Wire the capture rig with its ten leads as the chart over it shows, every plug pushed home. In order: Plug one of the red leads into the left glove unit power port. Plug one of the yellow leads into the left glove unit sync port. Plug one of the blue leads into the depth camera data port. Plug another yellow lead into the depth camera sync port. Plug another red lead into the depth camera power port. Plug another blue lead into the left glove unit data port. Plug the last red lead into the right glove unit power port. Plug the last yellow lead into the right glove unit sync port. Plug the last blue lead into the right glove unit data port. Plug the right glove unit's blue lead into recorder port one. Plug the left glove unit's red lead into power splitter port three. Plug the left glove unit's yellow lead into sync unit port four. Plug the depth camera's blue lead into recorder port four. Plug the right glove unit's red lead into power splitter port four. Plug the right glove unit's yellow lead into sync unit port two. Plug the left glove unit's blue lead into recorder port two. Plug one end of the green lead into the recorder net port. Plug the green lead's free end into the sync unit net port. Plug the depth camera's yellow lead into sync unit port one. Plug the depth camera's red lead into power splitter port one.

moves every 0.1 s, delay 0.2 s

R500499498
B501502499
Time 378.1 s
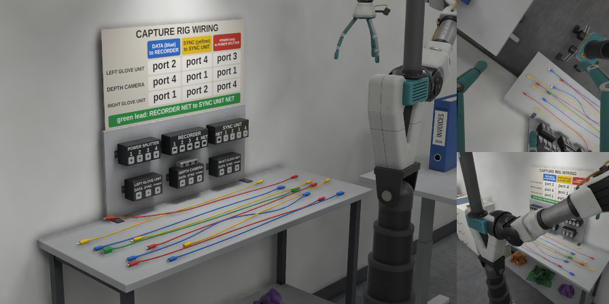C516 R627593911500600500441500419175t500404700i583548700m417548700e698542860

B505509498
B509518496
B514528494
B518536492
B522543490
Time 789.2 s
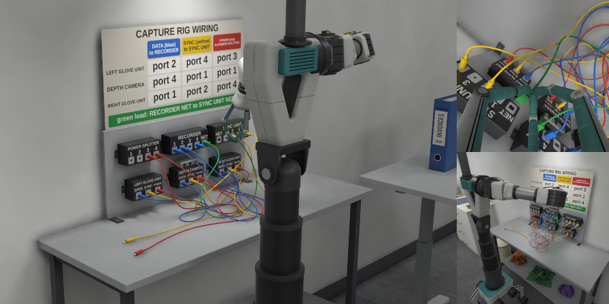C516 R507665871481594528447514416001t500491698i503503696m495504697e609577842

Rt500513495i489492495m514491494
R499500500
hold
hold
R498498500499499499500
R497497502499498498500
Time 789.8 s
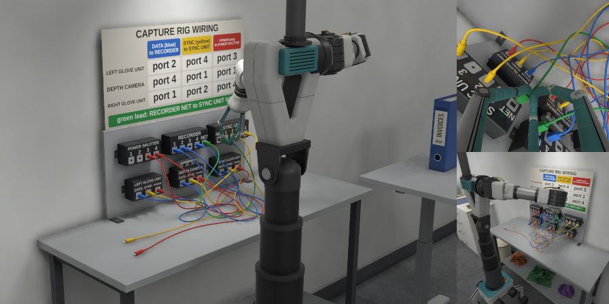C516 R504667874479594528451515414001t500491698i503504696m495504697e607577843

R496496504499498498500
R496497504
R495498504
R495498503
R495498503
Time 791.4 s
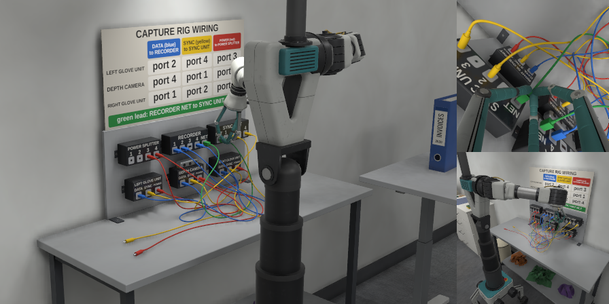C516 R501667877481595526454515413000t500492698i503504696m496505697e602576845

R492496506
R491496507i480486490m521485489
R490496508
R489496509
R490496508
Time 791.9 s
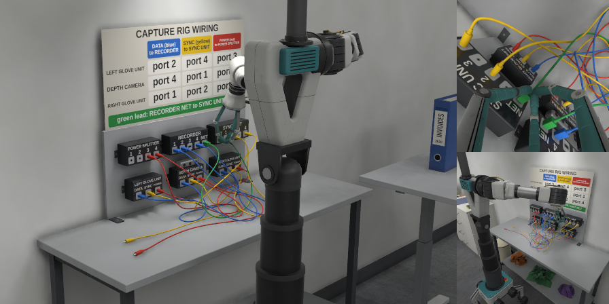C516 R500667878481595526453514413001t500492698i504505696m497505697e601576845

hold
R493496504
R497497500
R500498498
R500498498
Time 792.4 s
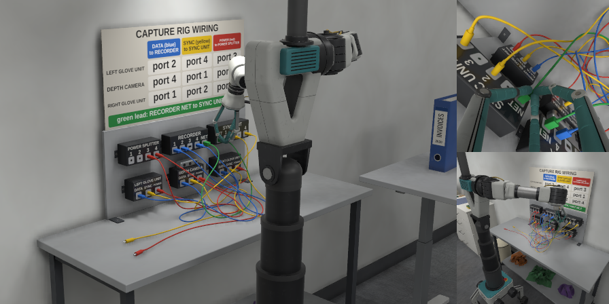C516 R500667878482595525453514413001t500492697i504505697m497506697e600576845

hold
hold
R499498498i480486490m520485489
R500498498t500511495i487491494m512490493
R501498497t500498500i502499500m497498499
R502498496t500489502i513505503m487505502
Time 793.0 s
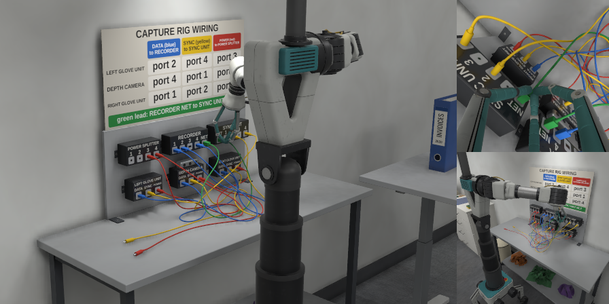C516 R500667878481595526453515413001t500492698i504504697m497505697e601576845

R502497496t500488502i515507503m486505502
R503496496t500490501i516507503m487505502
R504492495t500497500m494502501
R505489494i501500500m499501500
R504490495i498499500m501500500
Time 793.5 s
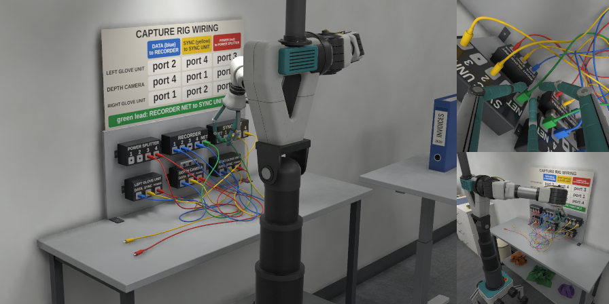C516 R500666877480594526454515413029t500479699i518511699m483510699e602576845

Ri497498500
Ri498499500
hold
hold
R505490490500499499500t500501500i498499499
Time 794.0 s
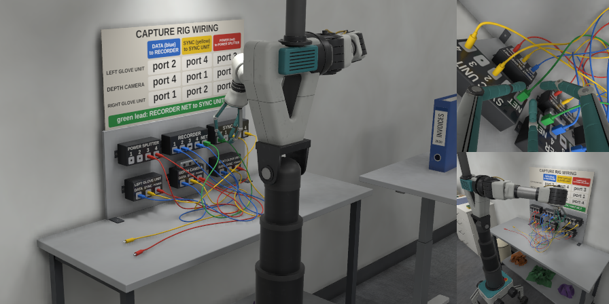C516 R502664876480594526454515413029t500479699i518510700m482511699e604576844

R508482481500498499500t500506498i491495497m508495498
R503480468500496500500t500501500i498499500m501499500
R494485458500494500500t500504499i495497499m505497499
R482493453500488499500t500511497i487492495m513492495
R474500452500483499500t500499501i503502501m498501501e484499506
